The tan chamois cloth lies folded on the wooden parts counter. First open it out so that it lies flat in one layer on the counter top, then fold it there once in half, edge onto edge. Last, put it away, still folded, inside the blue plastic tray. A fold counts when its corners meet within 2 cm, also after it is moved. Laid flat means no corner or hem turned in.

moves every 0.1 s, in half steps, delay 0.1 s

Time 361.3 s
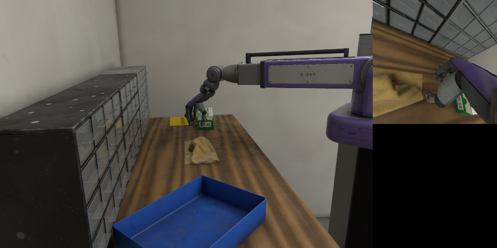C516 R508586549508600496413509548038t515521622i521574623m504574623r488575620l473576607e552532528

R503496484500506500500t500502500i500499500m500498500r500497500l500498500
R505494468500514502500t500505500i500496500m500495500r500495500l500495500
R508492453502520502500l500496500
R508492446502522502500t500501500i500501500m500499500l500497500
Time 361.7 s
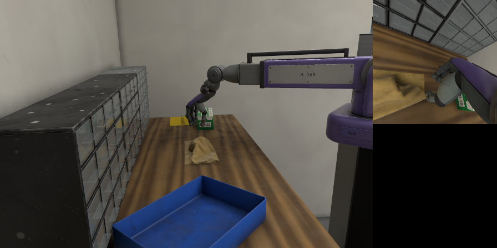C516 R509585546508600495415509551035t515522622i521573623m504572623r488572620l473574608e552532525

R509492441502526500500t500505499i500498500m500499500
R508494438502528500500t500500501i500499500
R509494432502530502500t500502500i500499500
R509496430500532502500t501507498i500496499m500497499
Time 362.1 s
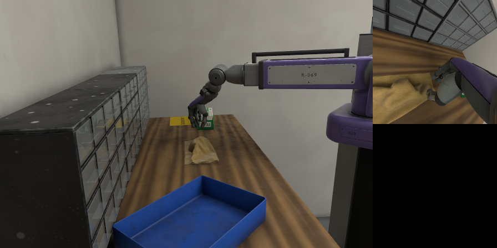C516 R510584536506600496424507565028t515527621i521570623m504569623r488570620l473571608e553531512

R509498430500532502500t500502500i500499500m500499500
R507500430502534500500t500499500m500501500
R507504432502534500500m500501500
R507508434502536502500m500501500
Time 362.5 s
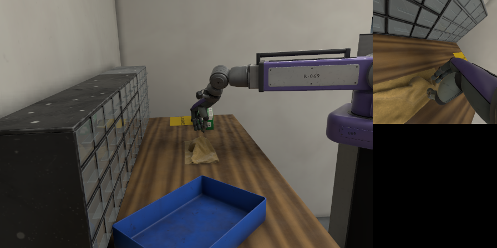C516 R512584521503600496442505582026t515528622i521569623m504569623r488570620l473571608e554531498

R505512440502536502500
R503516441502534500500
R500520445502532500500
R499524449502532500500
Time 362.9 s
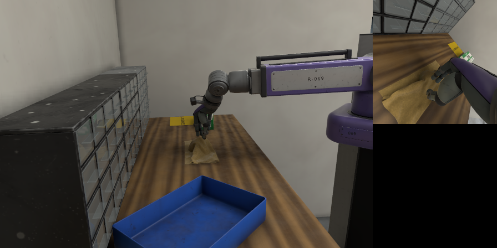C516 R512586509501600497463504593028t515527622i521569623m504569623r488570620l473571608e551533484

R500526453502532500500
R499524457502530500500
R500524461502526500500
R500522465502524500500
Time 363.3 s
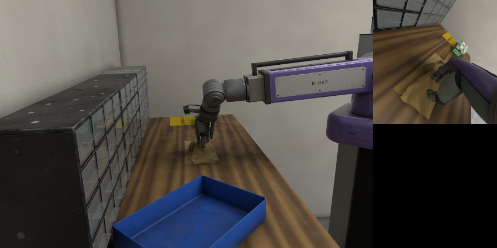C516 R512591501500600498481502598028t515527622i521569623m504569623r488570620l473571608e546538474

R498520471502522498500
R499516475502518498500
R500510484500512500500
R501504494
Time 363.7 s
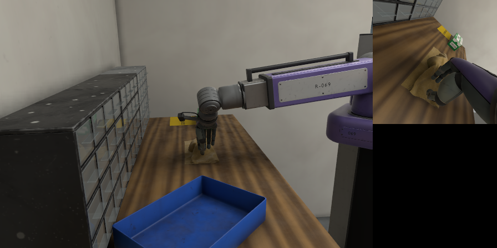C516 R512595494500600500497500600028t515526622i521569623m504569623r488570620l473571608e542542468

hold
hold
hold
R500510500
R502522502500498498500
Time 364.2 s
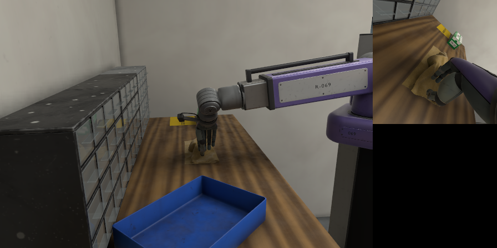C516 R512595494499600500498500600028t515526622i521569623m504569623r488570620l473571608e541542467

R502530502
R502528502
R500522500
R500516500
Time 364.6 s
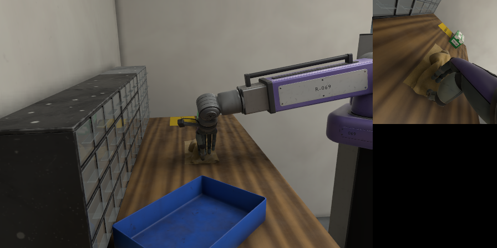C516 R512600495500600500497500600028t515526622i521569623m504569623r488570620l473571608e541546468

hold
hold
hold
R500502500498500500500t500499501
R500504500496500499500
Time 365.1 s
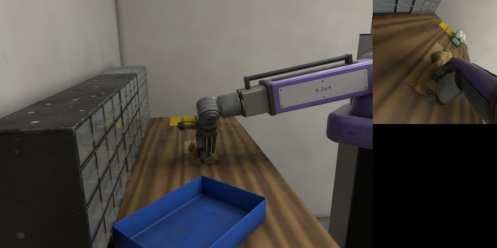C516 R512602495500600500497500600027t515527621i521569623m504569623r488570620l473571608e541548468

hold
R500504500498500500500m500500501
hold
hold
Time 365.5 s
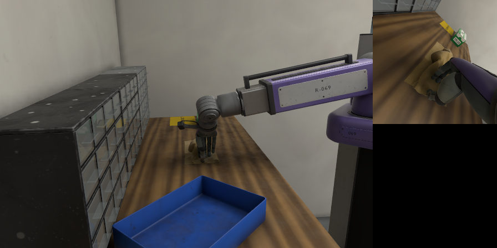C516 R512602495501600498497502600027t515527622i521569623m504569623r488570620l473571608e541547468

R500504498498500500500t500503500i500497500m500498500r500495500l500495500
Rt500505500i500496500m500495500r500494500l500493500
R500504498496500501500i500495500r500493500
Rt500505500i500495500m500495500r500493500l500495500
R500502498500500500500t500505500i500495499m500495500r500494500l500496500
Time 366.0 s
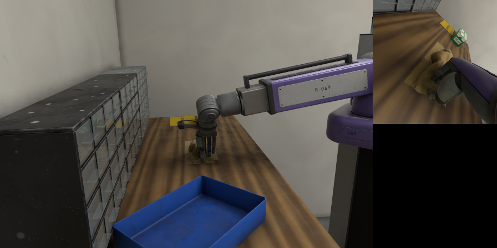C516 R512602495501600497497503600022t515529622i521567623m504566623r488565620l472566608e541547469

R501502496504500501500t500505500i500495499r500494499l500496500
Rt500505500i500496499m500496500r500494499l500497500
Rt500505500i500499500m500495500r500494500l500497500
R500500498502500500500t500505500l500497500
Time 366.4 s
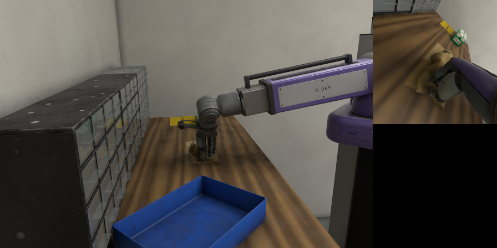C516 R512602494500600498497502600011t515534622i521560622m504560623r488557619l472561608e541547468

R500500498504500499500t500505500m500495500r500496500l500496500
Rt500505500i500499500m500495500r500494500l500496500
Rt500505500i500498500m500495500l500496499
R500500500t500506500i500497499m500495500l500495499
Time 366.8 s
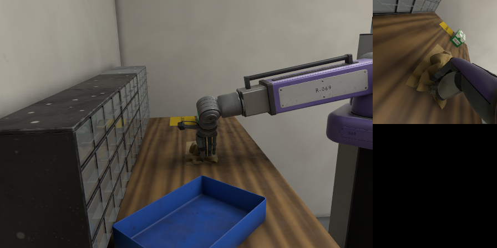C516 R512602494501600499497501600004t515539622i521560622m504555623r488551620l472557607e541547467

Rt500506500i500496499m500494500l500495499
Rt500507499l501500500
Rt500502499i500502501l500499500
Ri500502500m500497498l500498500
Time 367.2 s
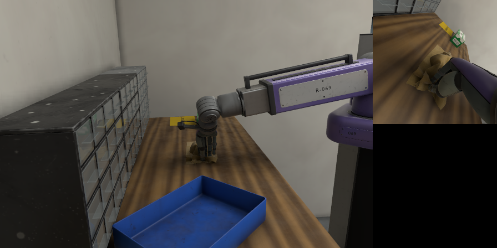C516 R512602494501600500497500600000t515541624i521557622m504552624r488548620l472551606e541547467

Ri500501500
hold
Ri500501501
hold
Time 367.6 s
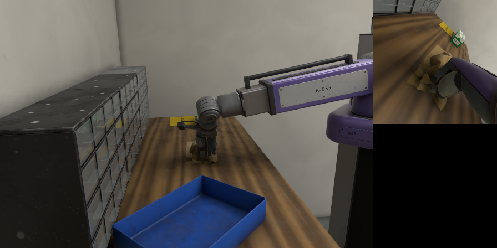C516 R512602494501600500497500600000t515541623i521559622m503552624r488548620l472550606e541547467

hold
R500500500i500499500
R500498500i500496499
R500496500
R500494500i500496499
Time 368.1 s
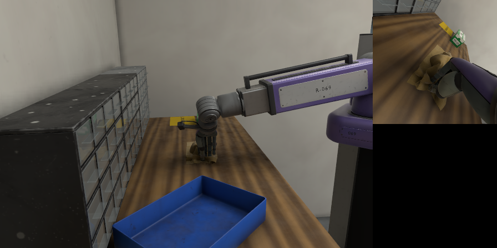C516 R512602494501600500497500600000t515541623i521558622m503551624r488548620l472550606e541547467

R502486502i500498500
R501476504
R500464508i500497499
R499460512i500496499
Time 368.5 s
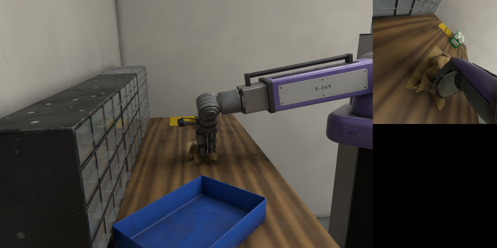C516 R512599495501600500497500600000t515541623i521556621m503551624r488548620l472550606e541545468

R500458516
R500458518i500498499
R500460518i500496499
R500464516
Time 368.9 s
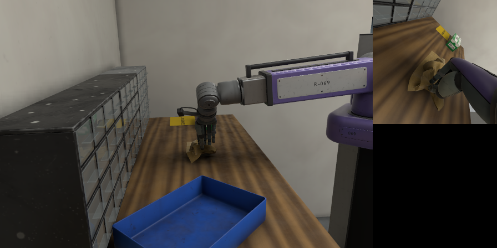C516 R512591498501600499497501600000t515540623i521554621m503551624r488548620l472550606e541539470

R500476510i500499500
Ri500496499
R500498500i500495499
R502500500502500500500
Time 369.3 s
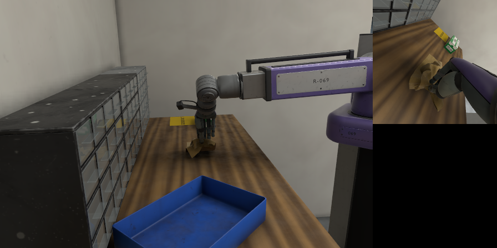C516 R512587499501600499497501600000t515540623i521554621m503551624r488548620l472550606e541535472

Rt500505498i500499500
Rt501511496i499496499m501496499
Rt502517493i499494498m501494498
Rt502519492i499492497m501494497
Ri499492497
R500498500
R500486508
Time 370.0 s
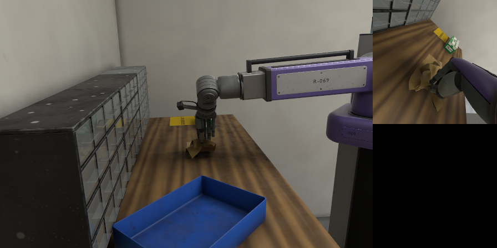C516 R512587500500600500497500600000t515540623i521553621m504550624r488548620l472550606e541535471

R500470516498500500500
R500452527
R499442533496500501500
R500432539
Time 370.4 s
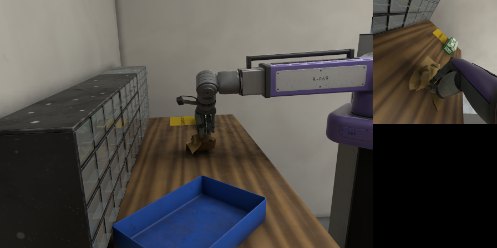C516 R512582502501600499497501600000t515540623i521553621m504551624r488548620l472550606e541531474

R501424543496500501500
R500416547496500499500
R500412547496498499500
R500410545496498499500
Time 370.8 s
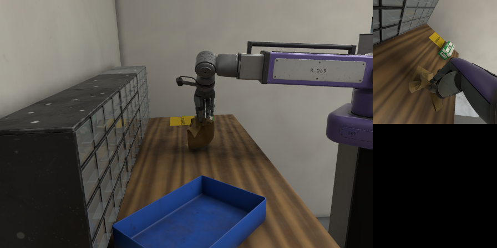C516 R512568510500600496497504600000t515540623i521553621m504551624r488548620l472550606e541519482

R499410543496500501500
R499410543496500501500
R498414538
R495420530498500500500
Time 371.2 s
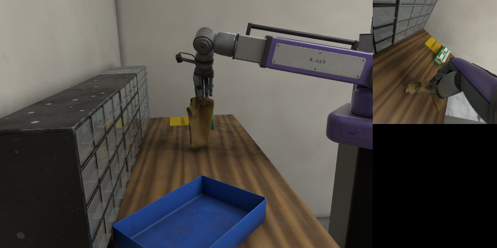C516 R511553518500600493497507600000t515540623i521553621m504551624r488548620l472550606e540504490

R493428523498500500500
R489438514
R489446506
R488458499
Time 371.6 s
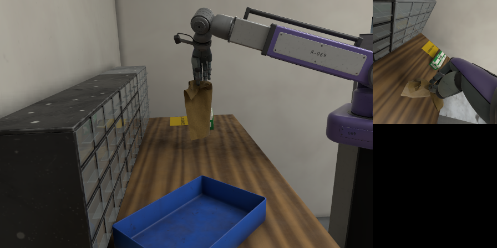C516 R510536524500600491496509600000t515540623i521553621m504551624r488548620l472550606e538491495

R488468497
R492480498
hold
hold
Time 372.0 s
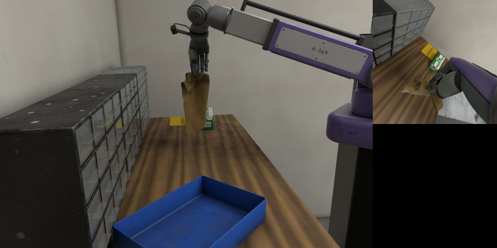C516 R508530524500600491496509600000t515540623i521553621m504551624r488548620l472550606e535486495

hold
hold
hold
hold
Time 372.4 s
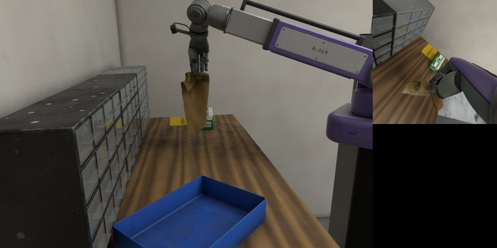C516 R508529524500600492496508600000t515540623i521553621m504551624r488548620l472550606e535486495

hold
hold
hold
hold
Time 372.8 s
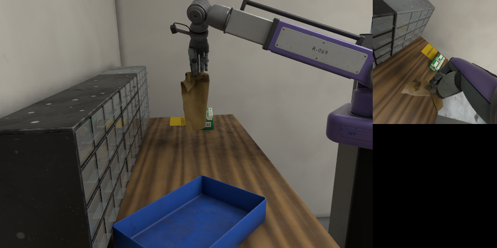C516 R508529524500600492496508600000t515540623i521553621m504551624r488548620l472550606e535486495

hold
hold
hold
hold
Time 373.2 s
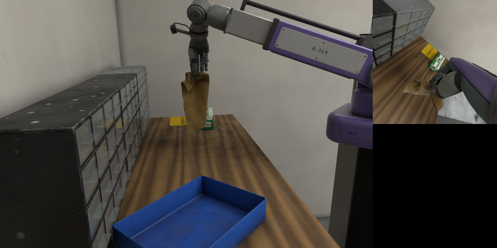C516 R508529524500600492496508600000t515540623i521553621m504551624r488548620l472550606e535486495

hold
hold
hold
hold
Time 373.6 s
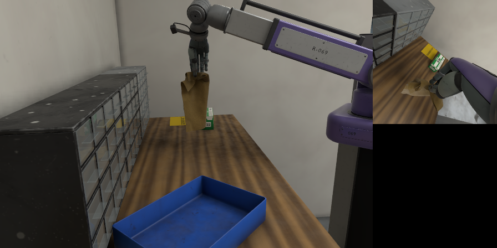C516 R508529524500600492496508600000t515540623i521553621m504551624r488548620l472550606e535486495

hold
hold
hold
hold
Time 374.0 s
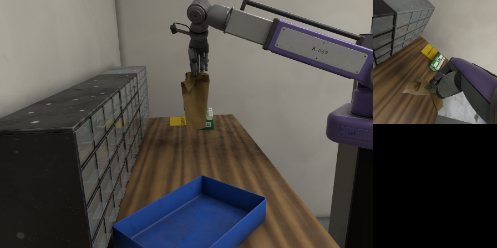C516 R508529524500600492496508600000t515540623i521553621m504551624r488548620l472550606e535486495

R499522496
R497546493
R497568485
R499572475
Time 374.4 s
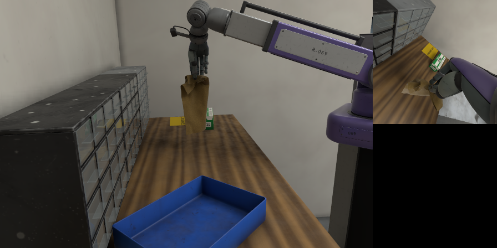C516 R507534523501600492496508600000t515540623i521553621m504551624r488548620l472550606e535489495

R500572463
R502566455
R503562451498500502500
R503560448
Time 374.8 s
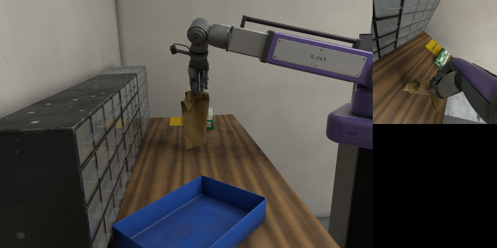C516 R507547517501600492496508600000t515540623i521553621m504551624r488548620l472550606e536501490

R505558448496500499500
R504558444
R504556446
R502558445498500502500
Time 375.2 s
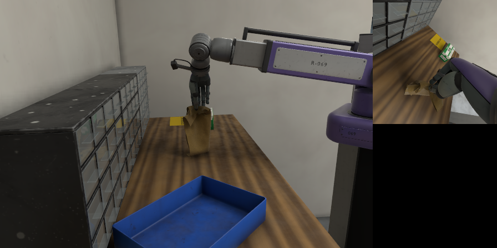C516 R508559507501600490496510599000t515540623i521553621m504551624r488548620l472550606e537510482

R502558445
R504558444496500499500
R504556444
R504556446
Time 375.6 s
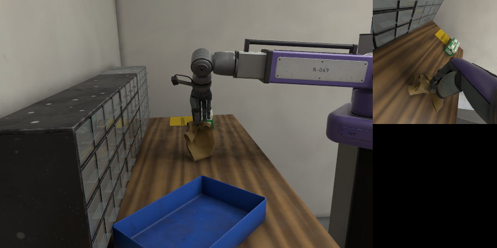C516 R508569498500599489496511599000t515540623i521553621m504551624r488548620l472550606e538520474

R502556445498500502500
R502556443
R503554441496500501500
R503554439
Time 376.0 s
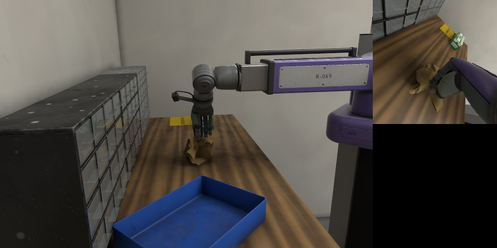C516 R508582486500599488496512599000t515540623i521553621m504551624r488548620l472550606e538529465

R503550439
R504550437
R503544439498498500500
R504540444
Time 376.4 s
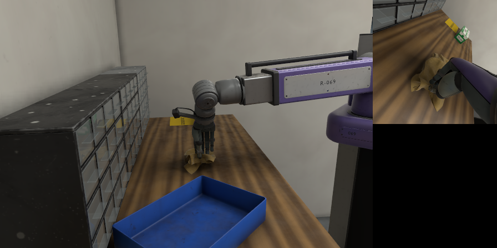C516 R509592474500599487496513599000t515540623i521553621m504551624r488548620l472550606e538537456

R504532454
R503524466
R502512482
hold
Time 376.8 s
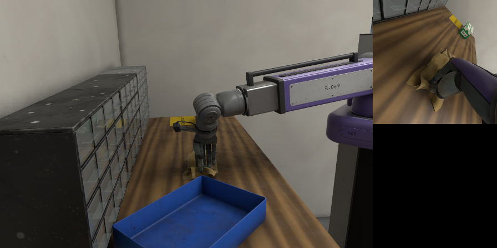C516 R509599465500599486496514599000t515540623i521553621m504551624r488548620l472550606e539542449

hold
hold
R500500500
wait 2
R500500502
hold
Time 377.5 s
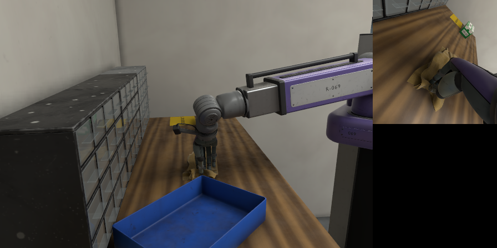C516 R509600463500599486496514599000t515540623i521553621m504551624r488548620l472550606e539543448

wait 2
R500500500
R500502500t501510495i500498499m500501499r499506501l499506501
R500502498t501494498i500510502m500510501r499517501l499516502
R501500496t500483499i500516502m500518500r500520500l500521502
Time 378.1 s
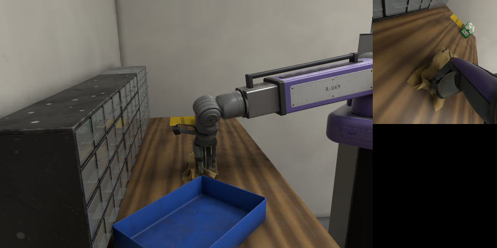C516 R509601463500599486496514599000t515541623i521554621m504552623r487550620l471552607e538543448

R501496496t500480500i500518502m500520499r500519499l501518501
R501492496t500485501m500513499r501513499
R500488498t500494500m500506499r500506499l501506499
R502482500
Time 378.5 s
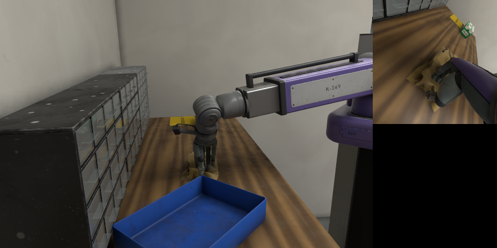C516 R509600463500599486496514599032t515524622i521571623m504571623r487571620l472572608e538543447

R501472504
R500464508
R499454514502498500500
R501448523504496499500
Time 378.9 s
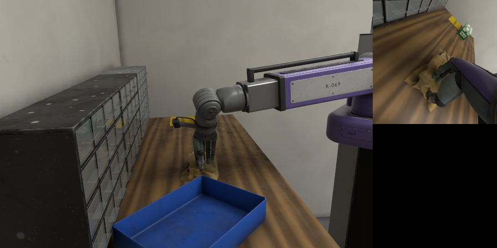C516 R509594463500599486495514599035t515522622i521573623m504572623r487573619l472575608e539539448

R507444532506494499500
R514444540506492501500
R522450548506490501500
R529460552504492499500
